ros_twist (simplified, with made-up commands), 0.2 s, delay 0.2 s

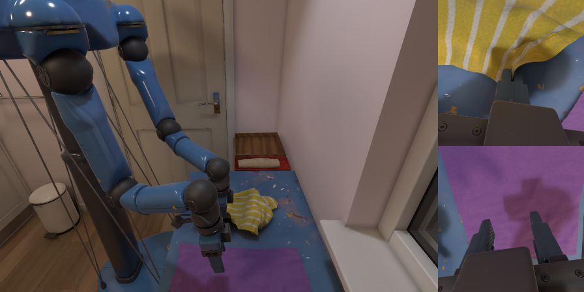R 448 -384 936, 14 0 -99, 0 -100 0, 50. L 440 -152 861, 1 10 -99, -5 -99 -10, 2. Base. Camera 497 -780 1504, -7 87 -48, 100 6 -5

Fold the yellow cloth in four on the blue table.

right_twist: {linear: {x: 0.000, y: 0.000, z: 0.000}, angular: {x: 0.00, y: 0.00, z: 0.00}}
right_gripper: {position: 0.050}
left_twist: {linear: {x: -0.011, y: 0.071, z: 0.118}, angular: {x: -0.04, y: -0.08, z: -0.61}}
left_gripper: {position: 0.003}
cmd_vel: {linear: {x: 0.000, y: 0.000}, angular: {z: 0.00}}
